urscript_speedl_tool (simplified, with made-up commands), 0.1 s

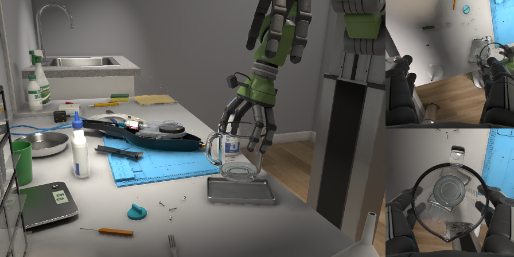R 124 256 738, -26 96 -10, -46 -3 89, 100, tips 18 -58 147, 18 58 146, -18 59 147, -18 -57 146. L 127 33 541, -18 98 0, -2 0 100, 126, tips 18 74 147, 18 -74 147, -18 -74 147, -18 74 147. Camera 403, 1 30 95, 100 -2 0

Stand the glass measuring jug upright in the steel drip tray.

right: speedl(in_tool([-0.017, -0.007, 0.051, 0.00, 0.00, 0.00]), a=5)
right: rq_move(83)
right: set_thumb([0.000, 0.000, 0.000])
right: set_index([0.000, 0.000, 0.000])
right: set_middle([0.000, 0.000, 0.000])
right: set_ring([0.000, 0.000, 0.000])
left: speedl(in_tool([0.000, 0.000, 0.000, 0.00, 0.00, 0.00]), a=5)
left: rq_move(0)
left: set_thumb([0.000, 0.000, 0.000])
left: set_index([0.000, 0.000, 0.000])
left: set_middle([0.000, 0.000, 0.000])
left: set_ring([0.000, 0.000, 0.000])
